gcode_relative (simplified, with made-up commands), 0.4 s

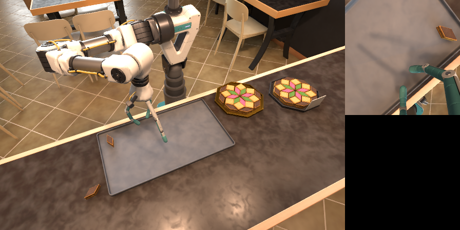R 435 -353 78, 3 -9 -100, -97 -24 0, 115, tips 0 -138 177, 19 11 200, -27 17 198. Base. Camera 950 -452 721, -59 26 -77, 44 90 -4

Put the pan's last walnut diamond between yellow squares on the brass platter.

G91 G1 X-8.6 Y-98.1 Z-10.6 A1.6 B0.6 C-18.8 S115.3
